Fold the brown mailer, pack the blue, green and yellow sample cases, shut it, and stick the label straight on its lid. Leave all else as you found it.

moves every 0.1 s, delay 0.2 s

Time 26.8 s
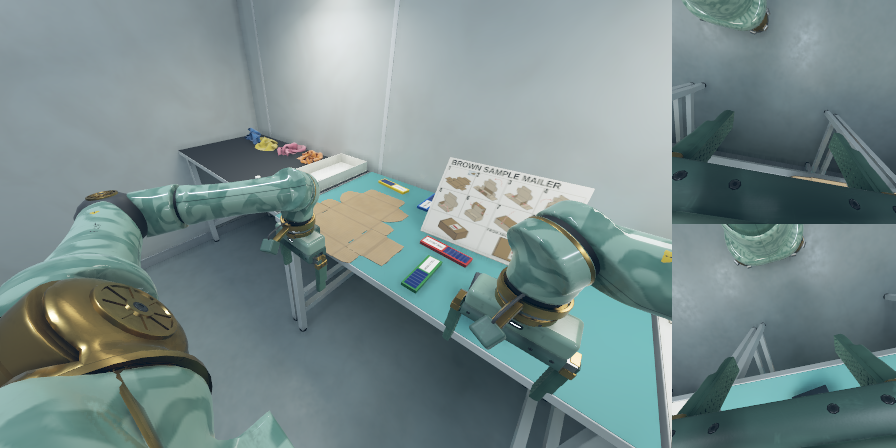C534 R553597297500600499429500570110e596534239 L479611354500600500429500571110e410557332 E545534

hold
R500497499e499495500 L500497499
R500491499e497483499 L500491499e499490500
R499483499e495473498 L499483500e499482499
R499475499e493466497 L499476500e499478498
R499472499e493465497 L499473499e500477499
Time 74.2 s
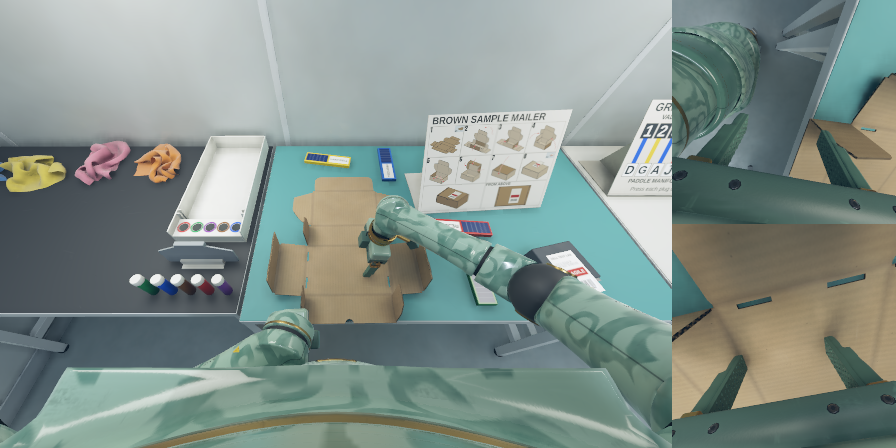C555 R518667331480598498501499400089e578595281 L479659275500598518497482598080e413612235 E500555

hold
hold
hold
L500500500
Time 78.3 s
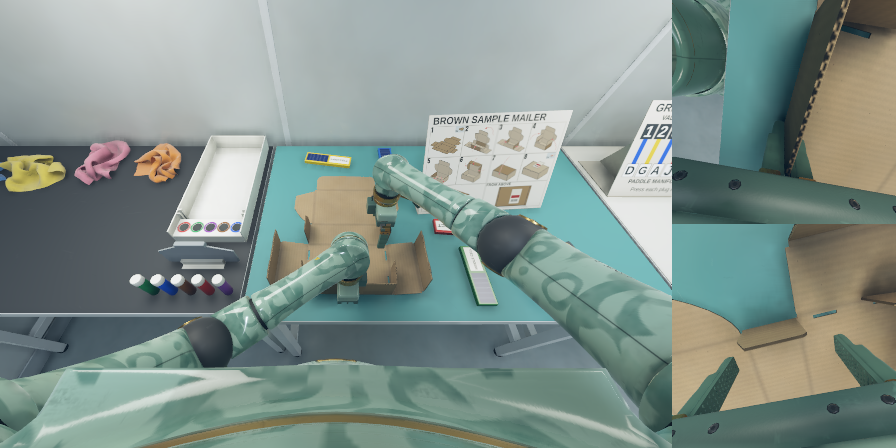C555 R533658351499600491500491400110e567583295 L506666306500600500501500600003e446608265 E500555

R501494479
R500486479499500500490
R500485477
R500486474498500500481
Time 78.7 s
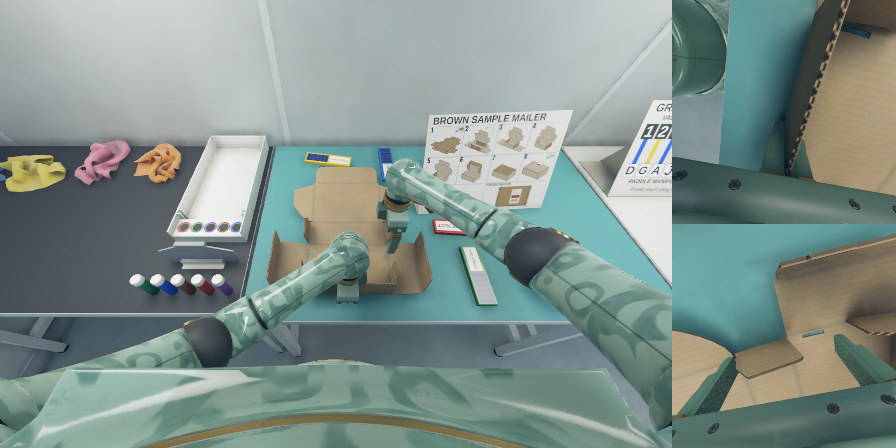C555 R535654344499600493499493400109e578586290 L506666306500600500501500600003e446608264 E500555

R500491471
R500495470496500500489
R500499472
R500502476498500500490
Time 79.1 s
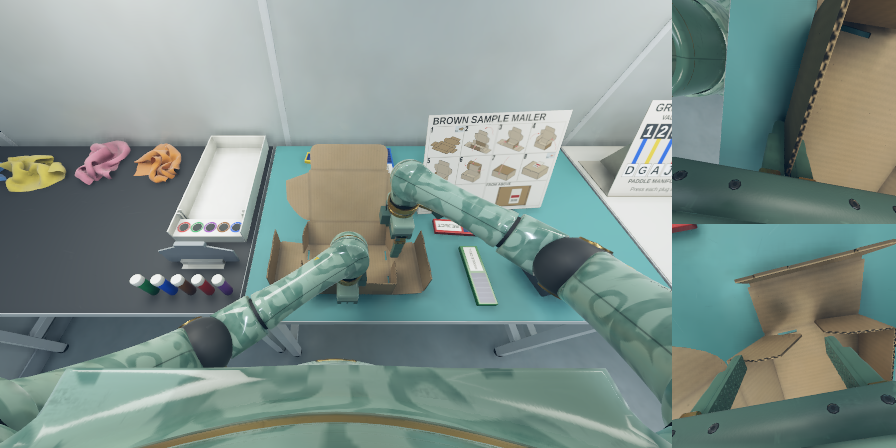C555 R535648334500600494499494400080e587586287 L505666307500600500501500600003e446608265 E500555

R501507481502500500500
R501510486506500500497
R500511492505500500500
R500510497 L500507500500498500522
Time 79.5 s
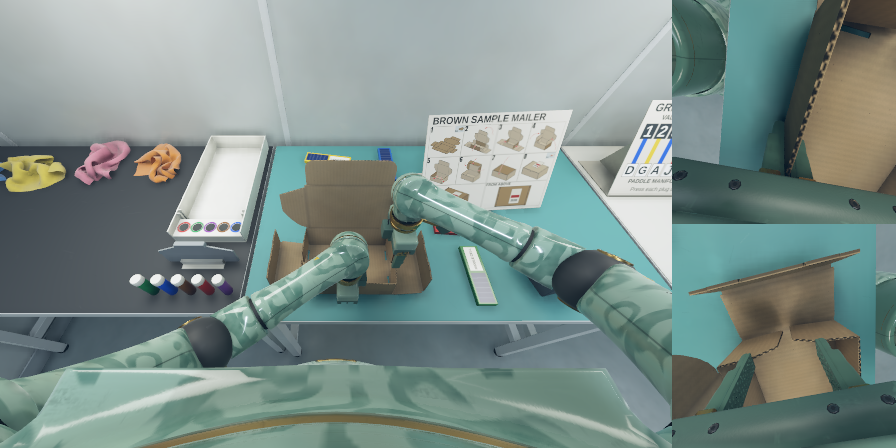C555 R535650325500600500499500400068e592588282 L505666307500600500501500600003e446608265 E500555

hold
L500503501
hold
L500503502500500500500
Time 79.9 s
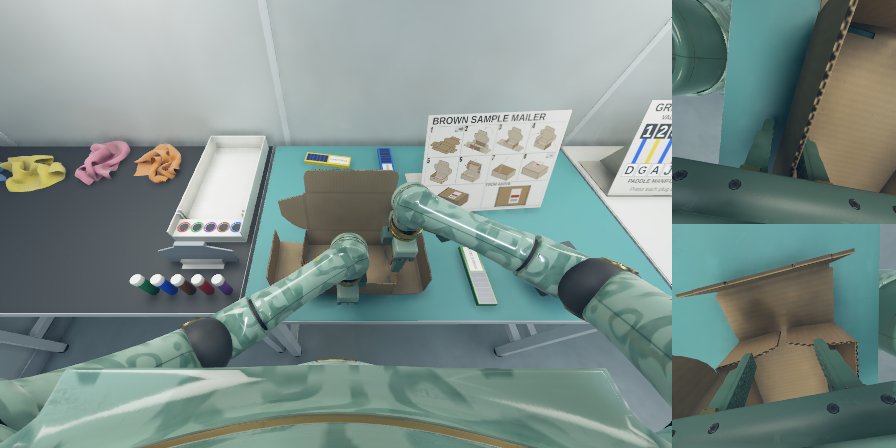C555 R535650325500600501499501400067e592589281 L505667306500600500500500600024e446608265 E500555

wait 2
Le494497508
Le487492519
Le484487526
L500502501e484484529
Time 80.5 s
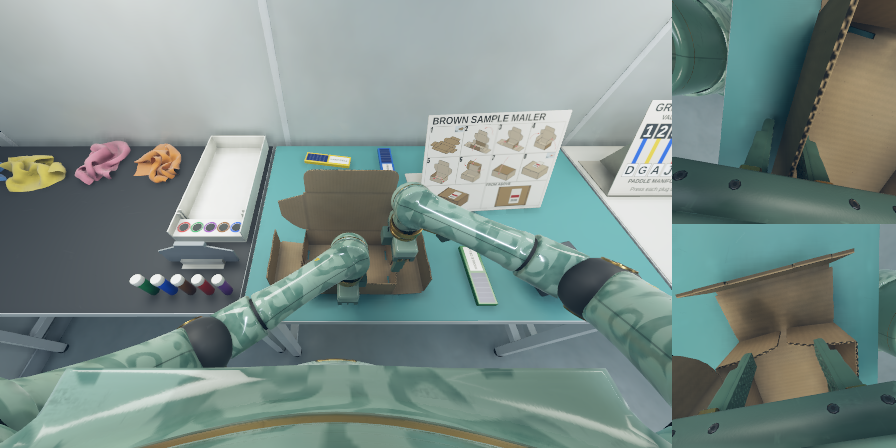C555 R535650325500600500499500400067e592589281 L506667306500600501500499600024e444607268 E500555

Le487481530
Le490480529
Le492478528
L499502500e495478526
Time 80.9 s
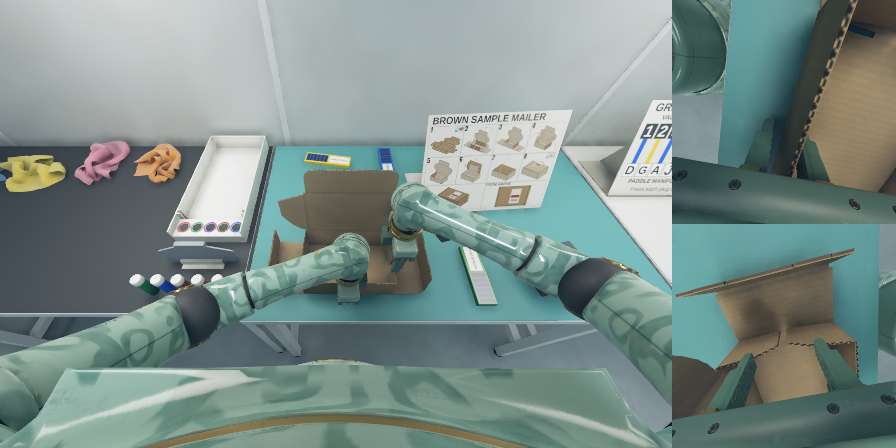C555 R535650325500600500499500400067e592589281 L506667307500600501500499600024e439599280 E500555

L499502500499500500500e497484517
Le499493507
hold
hold
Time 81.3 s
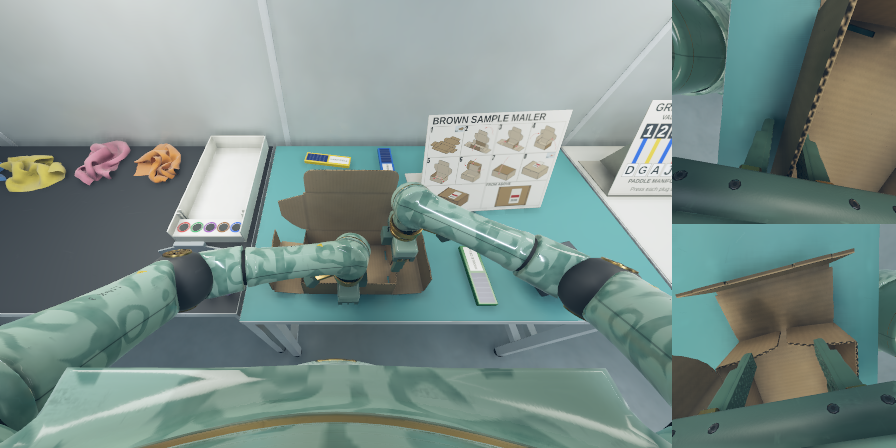C555 R535650325500600500499500400067e592589281 L506667307500600501500499600024e437593288 E500555

L499476498499500500514
L498451497499500500527
L493442499499497499500
L485450502498492498512
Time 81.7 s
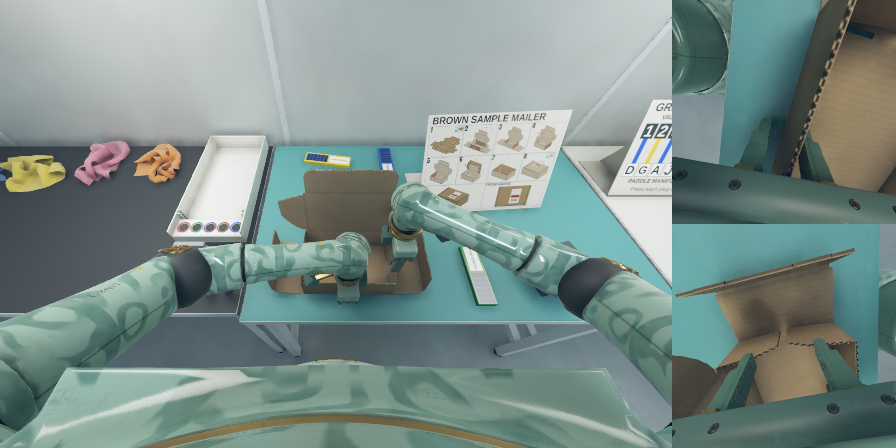C555 R535650325500600500499500400067e592589281 L505660306500600500500500600051e434590291 E500555

L474463507497485496500
L464473512496479494512
L456482514495474492500
L451486516495471491511
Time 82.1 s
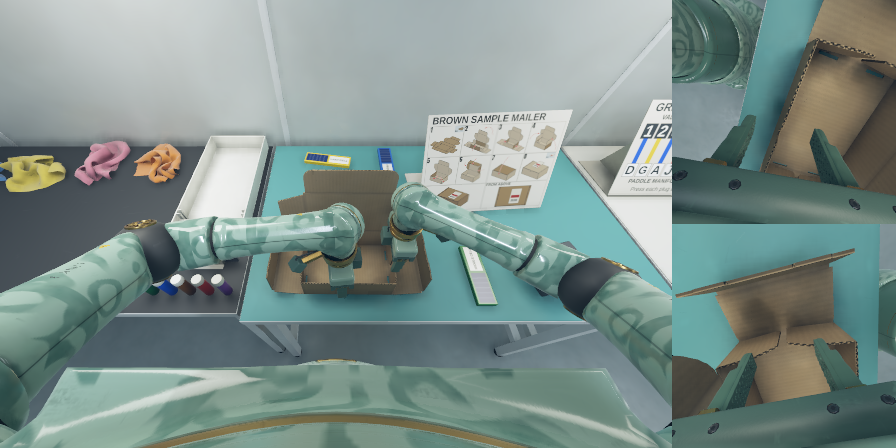C555 R534650325500600500499500400067e592589281 L498642308505600499484502599075e420583294 E500555

L450488518495469491500
L451488518495469491512
L454490517494470490500
L458493517493471490505
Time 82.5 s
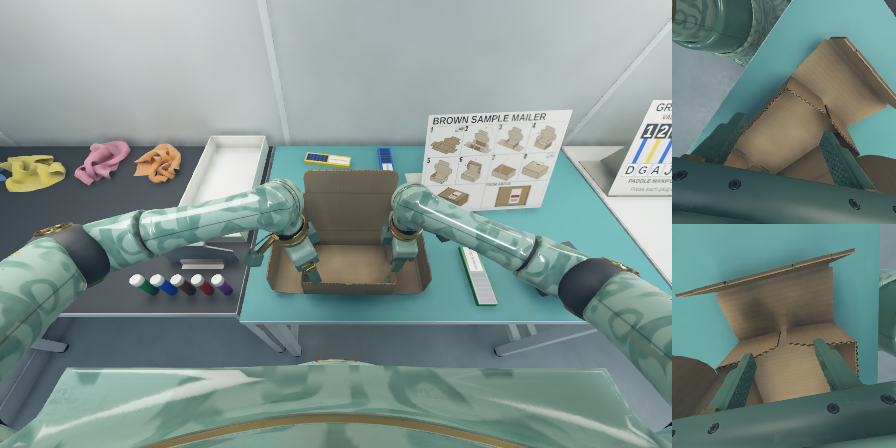C555 R535650325500600500499500400067e592589281 L478636315519598497445513583098e397578286 E500555

L467498515491472489500
L476503513490473488503
L483507511489473487500
L489511510488475486504
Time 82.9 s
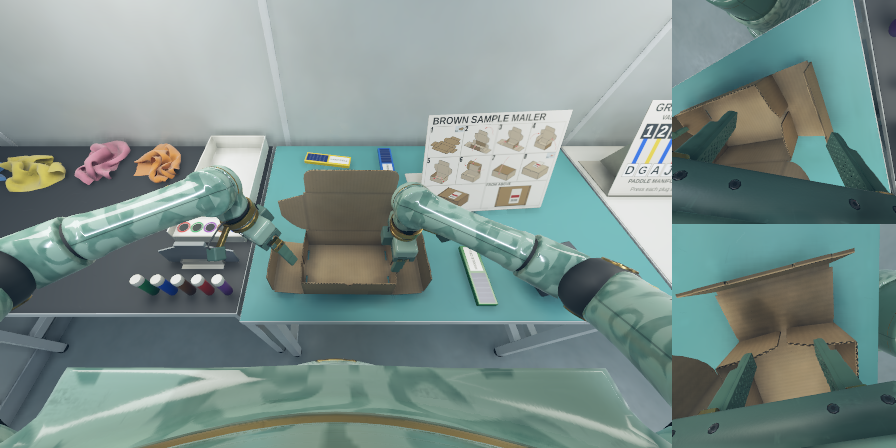C555 R535650325500600500499500400067e592589281 L462634321536593498420532551106e384575276 E500555

L494515509488478487500
L497520508490481489500
L503528506493486492500
L509536504496491495500
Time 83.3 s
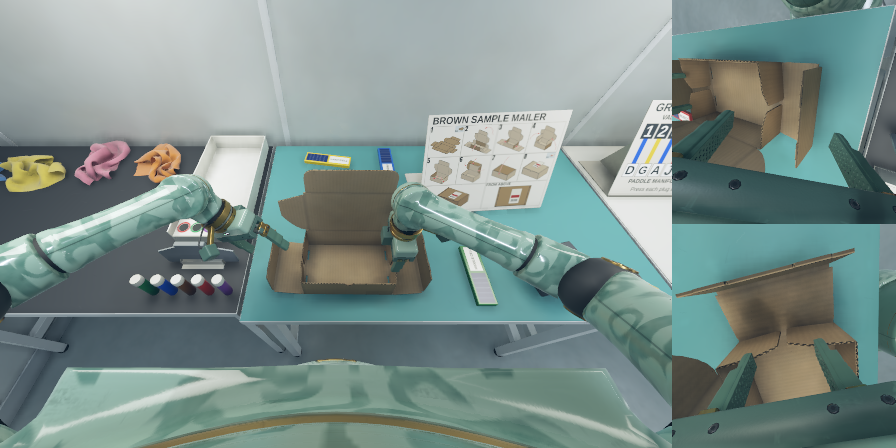C555 R535650325500600500499500400067e592589281 L457639325554584498417553514110e383578271 E500555

L514542503
L516543502500499500500
L511528500
L505510500
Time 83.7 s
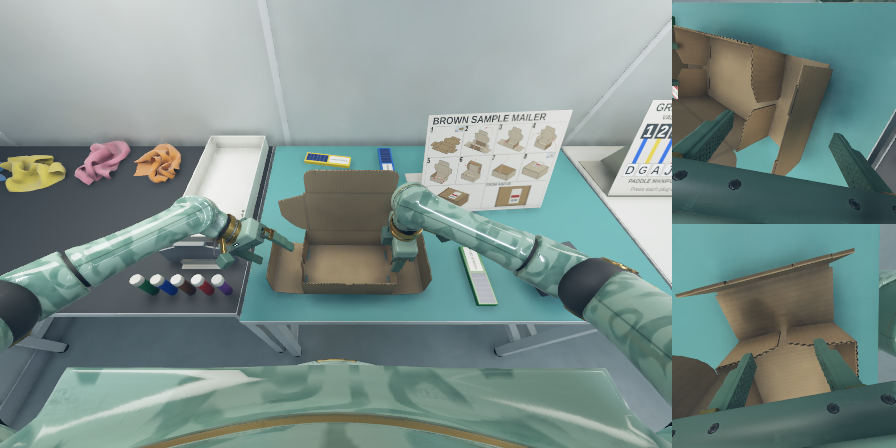C555 R535650325500600500499500400067e592589281 L461655326559581499419559501110e390587271 E500555

hold
hold
L516502502503499500500
L530501503505499500500
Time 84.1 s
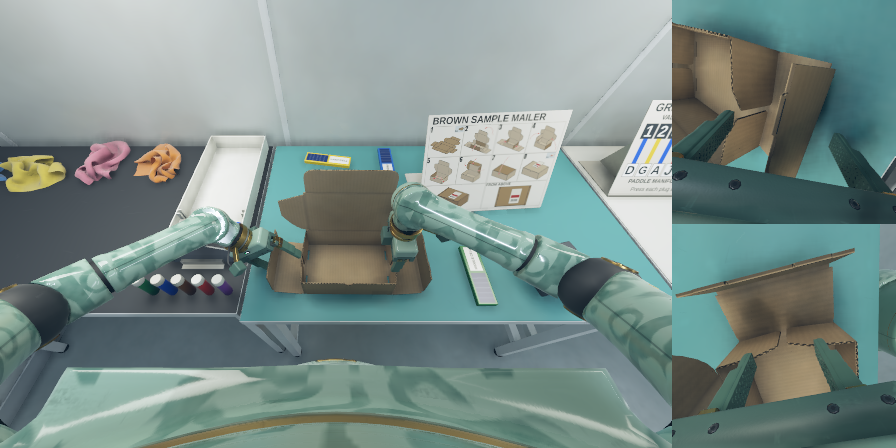C555 R535650325500600500499500400067e592589281 L463659326559581499419559501110e392588271 E500555

L531491503506498497500
L523478503506497494500
L515471502506496492500
L516473502505496491500
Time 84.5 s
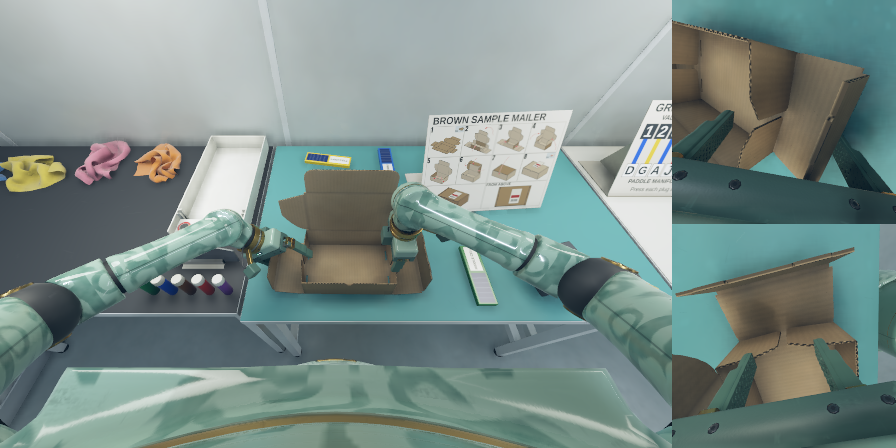C555 R534650325500600500499500400067e592589280 L472657327559580506420559502110e393590271 E500555

L520479503505496493500
L522484503505495497480
L522492503505495499500
L519500503505496500462
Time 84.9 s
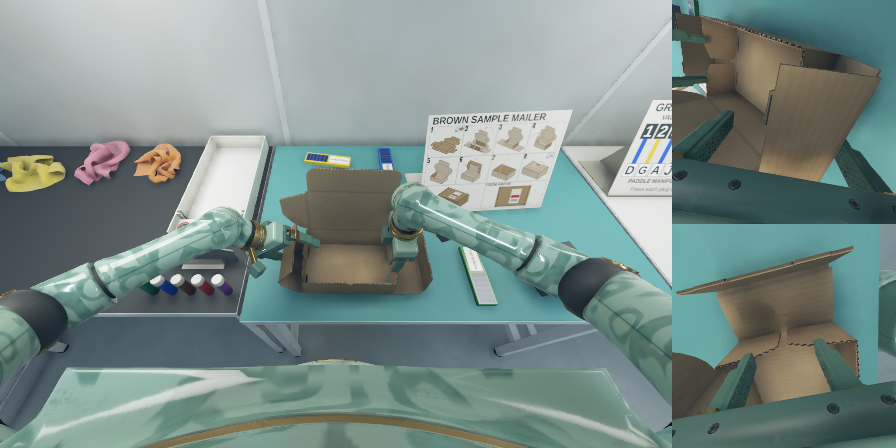C555 R535650325500600500499500400067e592589281 L479646328566573516425567502110e392590269 E500555

L508509502505496506500e510511495
L500513500504497511496
L499513499504498514500
L501510500504498516497
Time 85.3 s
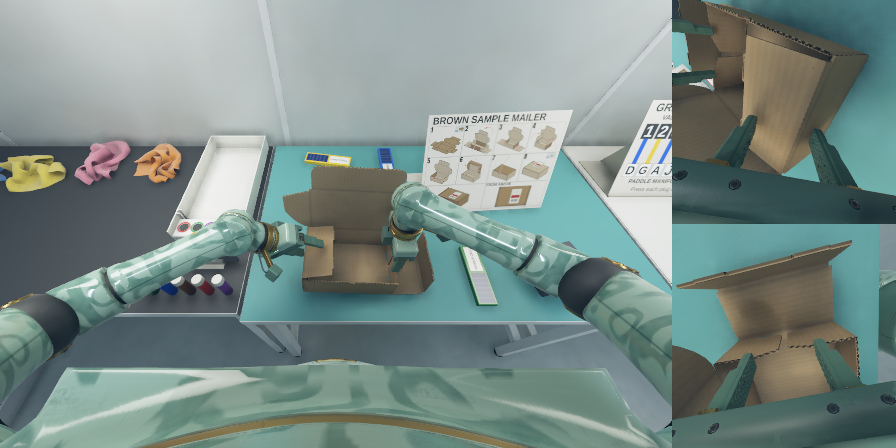C555 R535650325500600500499500400067e592589281 L484648329558577527420559503058e396594268 E500555

L501510500504498517500
L501512500505497516493
L499514500506497516500
L499516500507498516486
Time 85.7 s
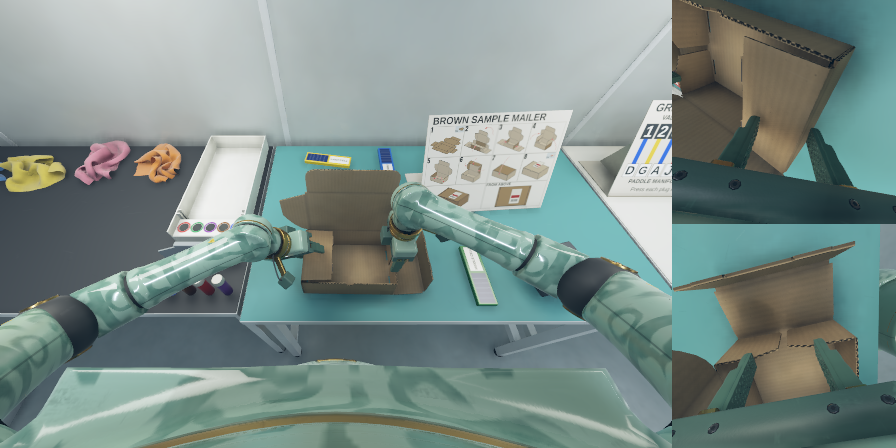C555 R535650325500600500499500400067e592589281 L483651329537586535408538503048e402597269 E500555

L496516501508498515500
L495516500508498515486
L491515500507499516500
L491514500505499516490
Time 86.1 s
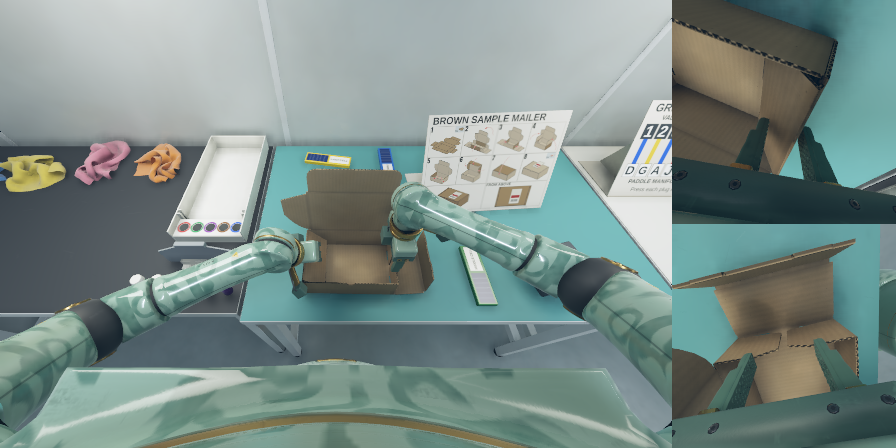C555 R535650325500600500499500400067e592589281 L481656329518587545402519503023e409601268 E500555

L488513501503499517500
R501508499 L488512501501500517493
L488508501500500512495
L490507501500499507505
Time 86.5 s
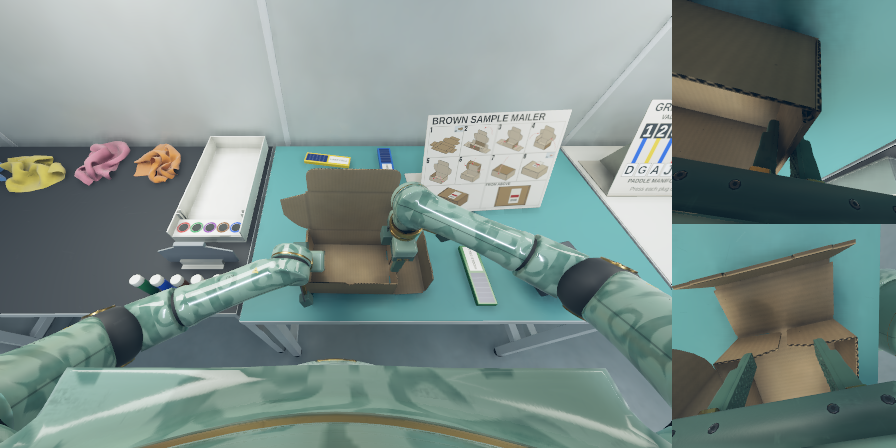C555 R534650325500600501499501400067e592589281 L479659329498585552400495503010e415604268 E500555

hold
L492507501
L493512501
L492517501
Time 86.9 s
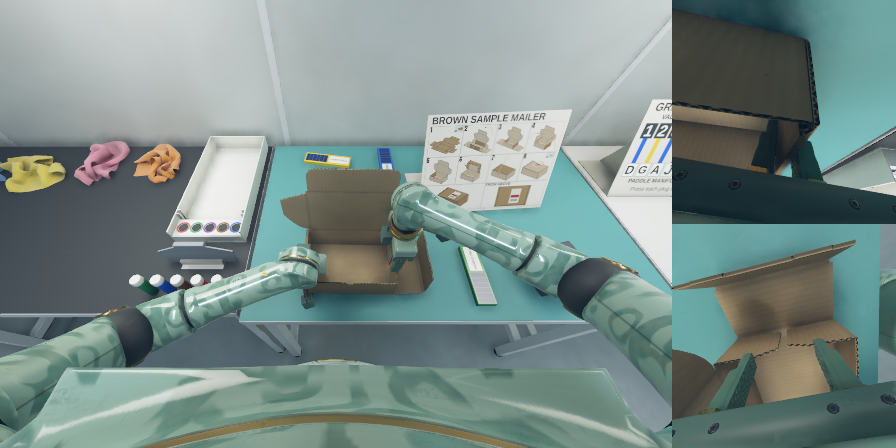C555 R534650325500600500499500400067e592589281 L478660329495585553400492503016e416604268 E500555

L492516501e500499502
L492513501499500502492
hold
hold
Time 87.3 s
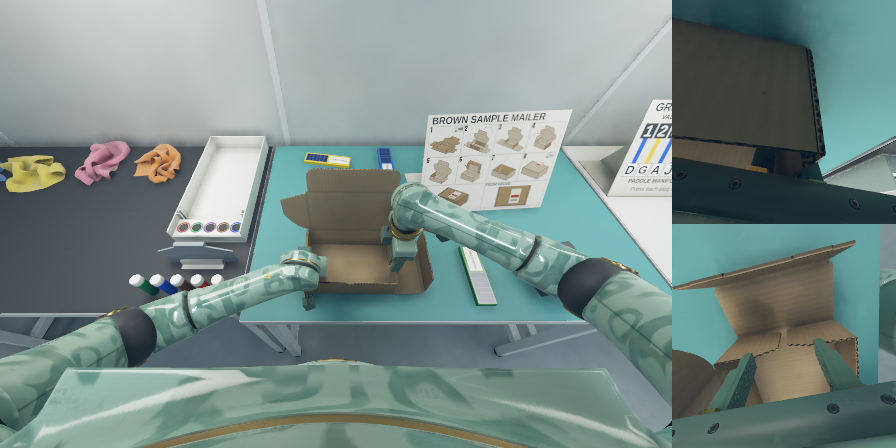C555 R534650325500600501499501400067e592589281 L478663329495585552400492503016e416604269 E500555

L490511501
hold
L490511501500499505497
L490511501500499505497
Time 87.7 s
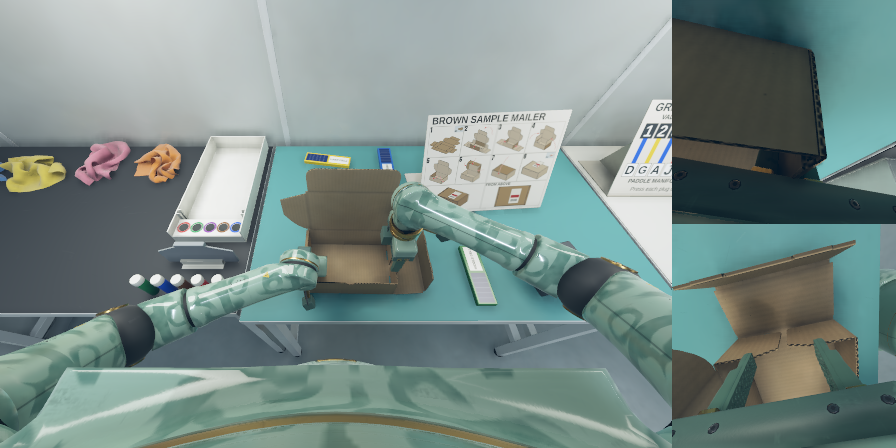C555 R534650325500600501499501400067e592589281 L479663329497585552400494503011e416604268 E500555

L490511501500500506497
L490511501500500506497
hold
L491511501500499506495
L495512501
L498513501500499507514
L499515501
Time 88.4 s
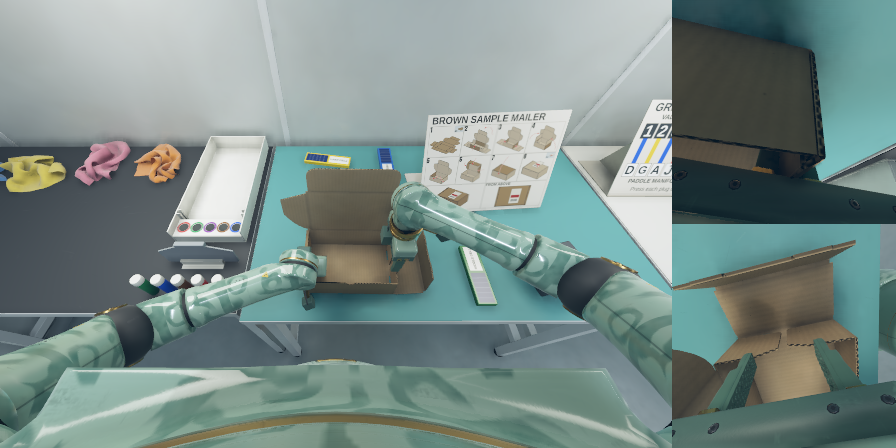C555 R535650325500600501499501400067e592589281 L479664329498586552400496504010e416604268 E500555

L499516501
L499514501501499505490
L500514502502499504493
L500514502
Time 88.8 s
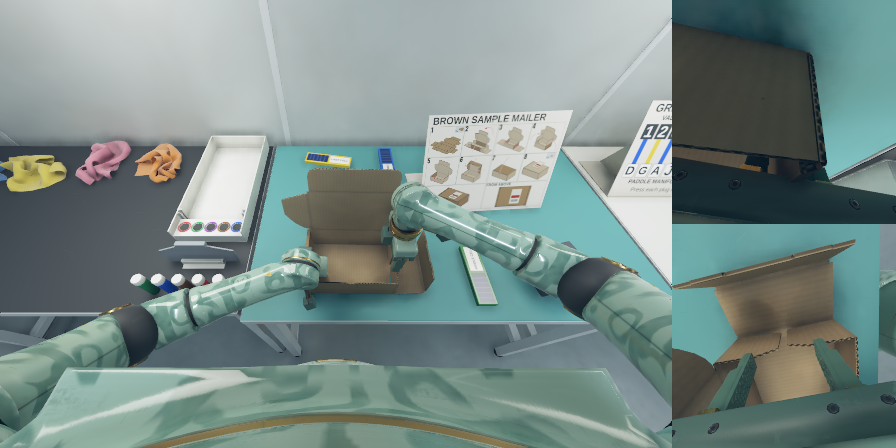C555 R535650325500600501499501400067e592589281 L479665329496586550400493504024e418604269 E500555

hold
L499514502503498503503
hold
hold
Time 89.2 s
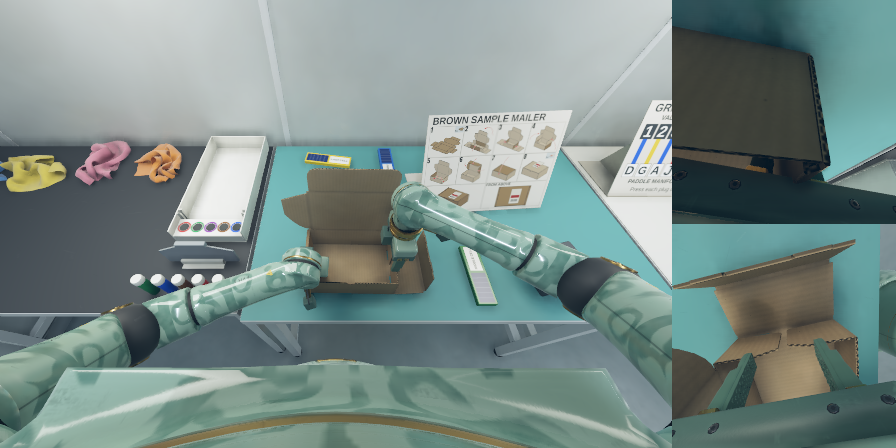C555 R535650325500600500499500400067e592589281 L479665329495587550400492505020e418604269 E500555

L499510504504497501505
L499506505504497500510
L499502507504497499500
L499500508503497499500
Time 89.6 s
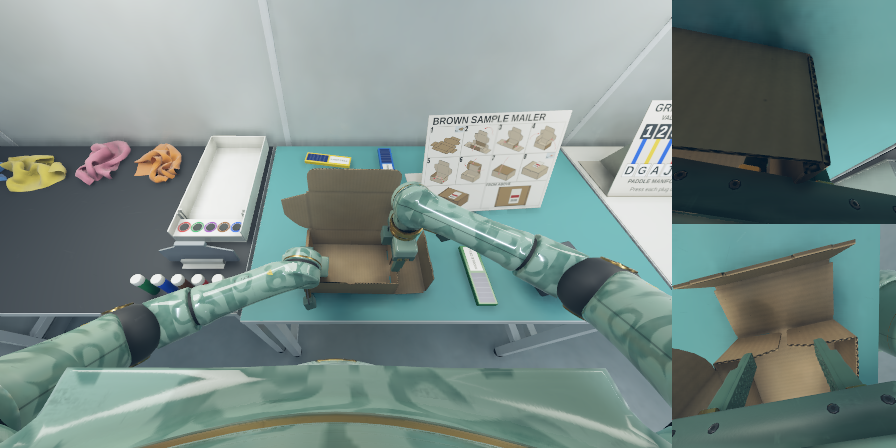C555 R535650325500600500499500400067e592589281 L479664329496587549400493504030e418604269 E500555

L498500507
L498502505502499500500
hold
hold
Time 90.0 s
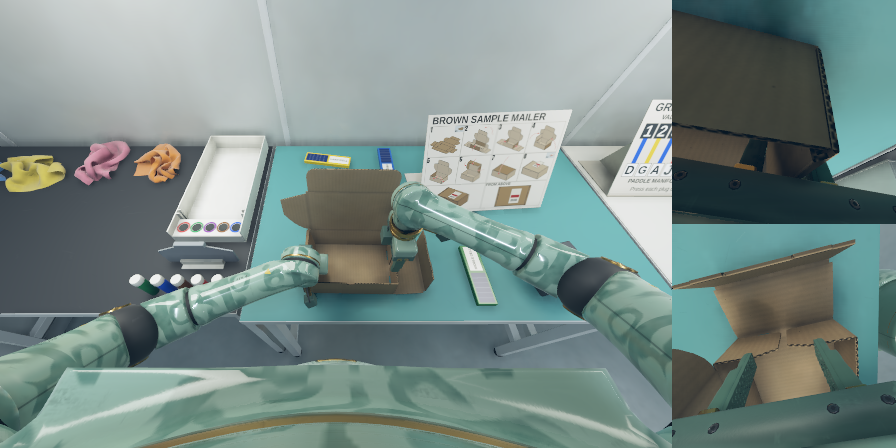C555 R534650325500600500499500400067e592589281 L479663330497586551400495502030e417604269 E500555

L499500500501499504483
L499497500501499507478
L500498500500500505500
L500502500
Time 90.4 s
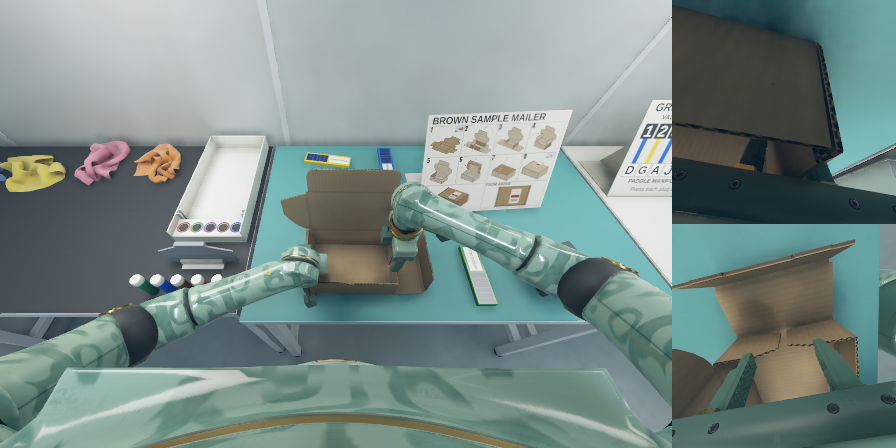C555 R535650325500600500499500400067e592589281 L479663330494585552400493501013e418604268 E500555

L499506500
L499508500
L499511500
L499512500e508501503
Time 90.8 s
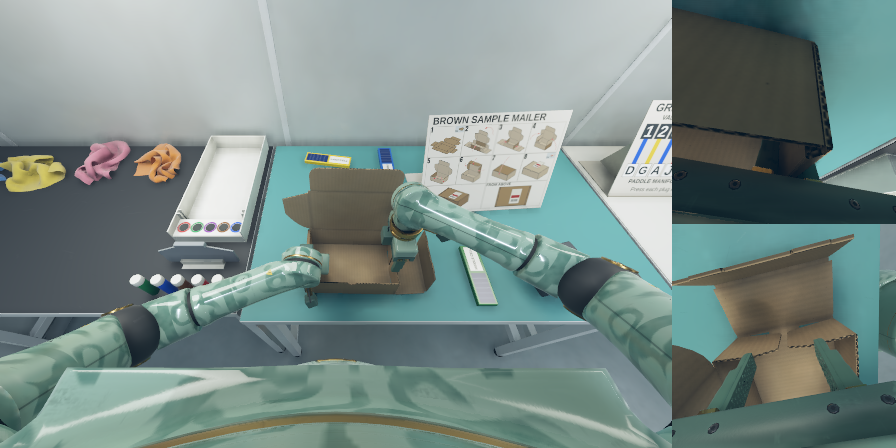C555 R535650325500600500499500400067e592589281 L480663330496585552400494503011e418604268 E500555

L499515500
L499518500500498505509
L499518500
hold
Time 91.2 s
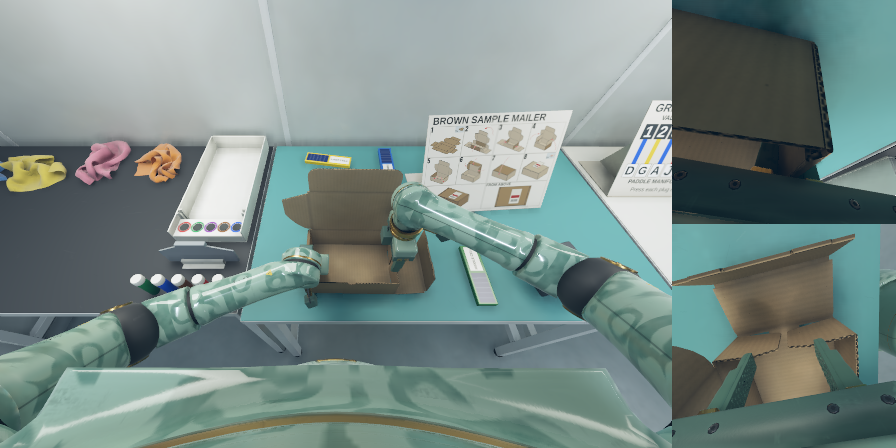C555 R535650326500600501499501400067e592589281 L480664330497585552400494503011e418604270 E500555

L499514501
hold
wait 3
R504489496499504502514 L500512502502499501504
R508472494498510503519 L501510502502499499490
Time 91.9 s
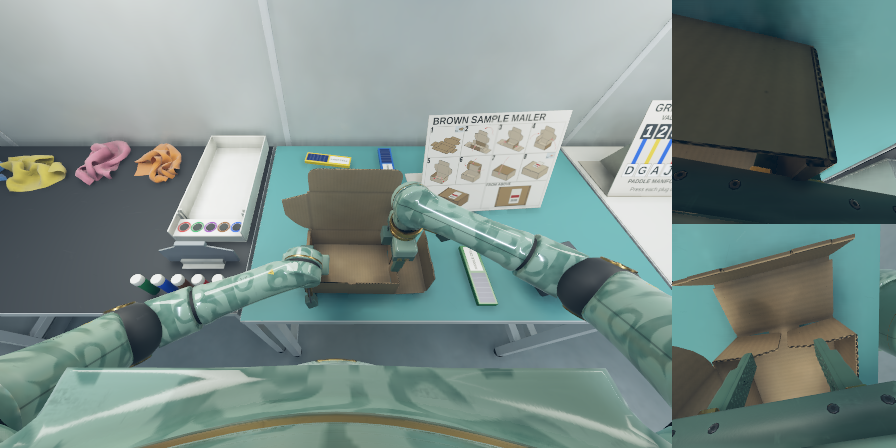C555 R535650325500600500499500400067e592589281 L480664330495586551400493503013e419604270 E500555

R513470496497518506500 L502508502502499498500
R517480497496525508504 L502507503502499500497
R520487498495529509500 L502506503502499500500
R521489498495530510505
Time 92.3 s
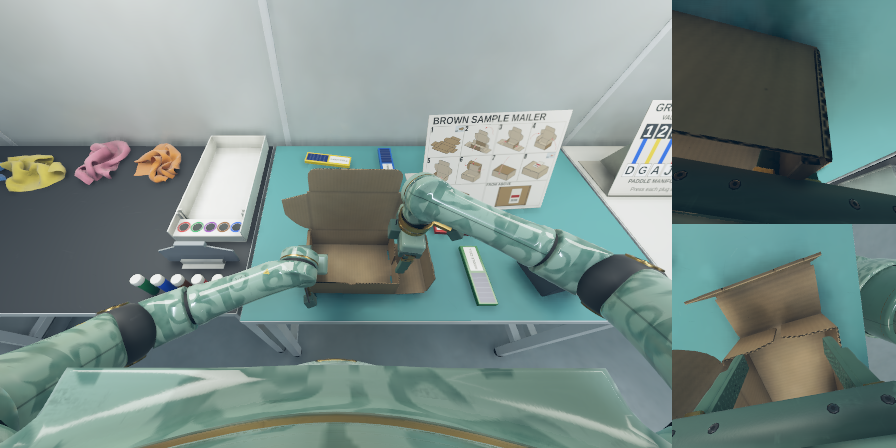C555 R539640322492600498476496403090e601584279 L480664330500586550400499502009e416604269 E500555

R520489498495529510500
R520489498495529509505
R519491499494529510500
R518495501493529511503
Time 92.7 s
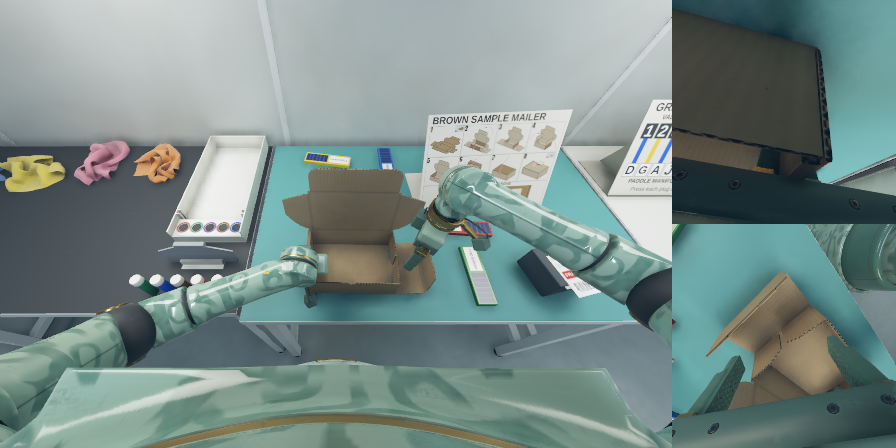C555 R546635321479598497442485420100e611580271 L480664330500586550400499502009e416604269 E500555

R516500503491528512500
R513504505490526512503
R511509506489526513500
R510512507488525514504
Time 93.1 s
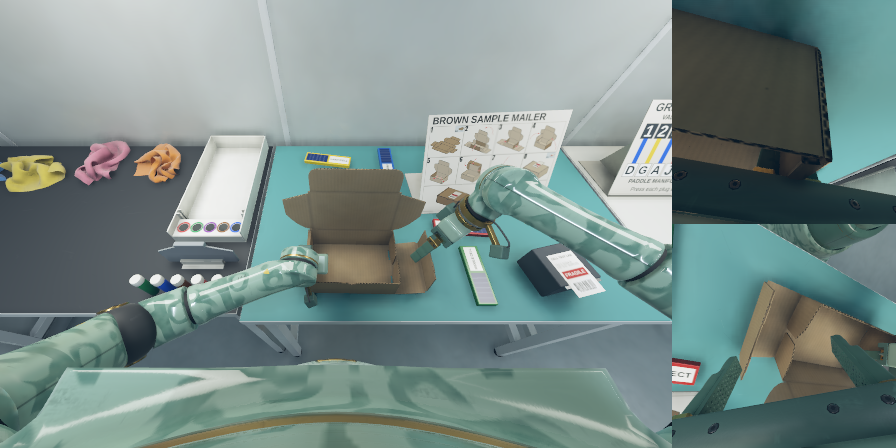C555 R554634322463593498418467453106e618577264 L480664330500586550400499502009e416604269 E500555

R506516508489522513500
R503521507491518511500
R496529505494513508500
R491536504496508504500
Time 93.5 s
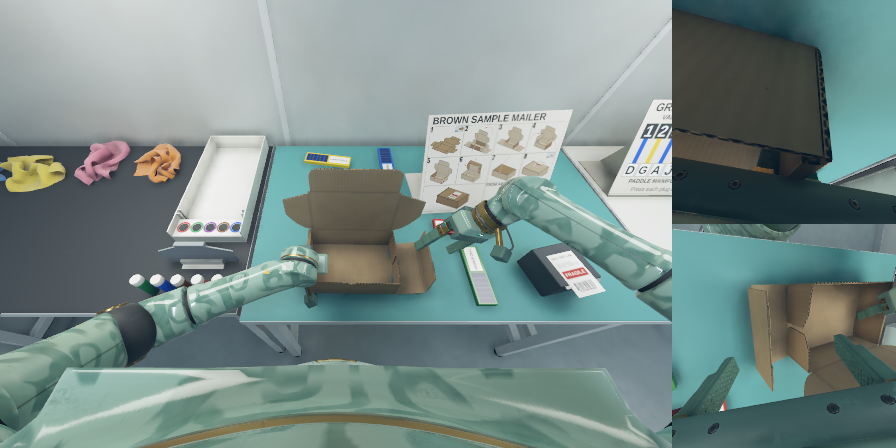C555 R557639325446584499416446489110e617580261 L480664330500586550400499502009e416604269 E500555

R487542502498504502500
R486542501
R490528500
R496511500
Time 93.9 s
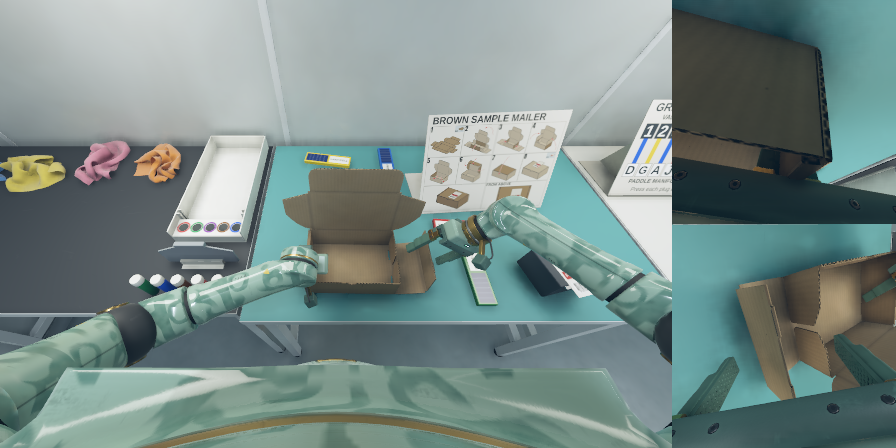C555 R552657326440580500420440502110e610588262 L480664330500586550400499502009e416604269 E500555

hold
hold
R483504501503501501500
R469502501506503501500
